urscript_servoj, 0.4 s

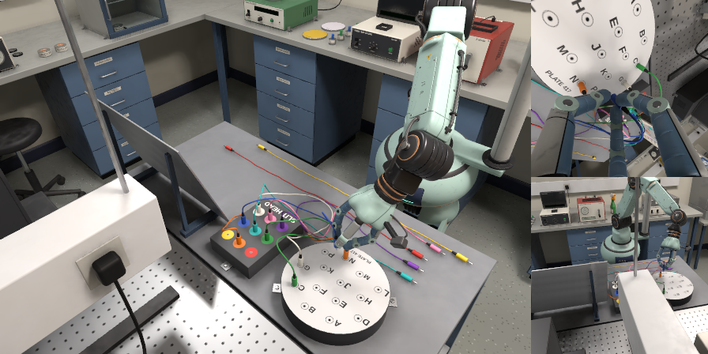R joints -23 21 92 -43 53 98, 557 100 138, 38 -37 -85, 52 -68 53, 13, tips 0 -23 147, 8 -1 142, -13 2 144. Torso joints 232. Base. Camera 1043 399 766, -53 -57 -63, -70 71 -4
servoj([-0.3941, 0.3610, 1.6068, -0.7468, 0.9177, 1.7151])
rq_move(231)
set_thumb([0.000, -0.023, 0.147])
set_index([0.008, -0.001, 0.142])
set_middle([-0.013, 0.002, 0.144])
set_torso([0.232])
set_base([0.000, 0.000, 0.0000])

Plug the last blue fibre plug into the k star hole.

servoj([-0.3804, 0.4452, 1.6297, -0.9115, 0.8611, 1.8271])
rq_move(255)
set_index([-0.009, -0.003, 0.132])
set_middle([0.003, -0.001, 0.136])
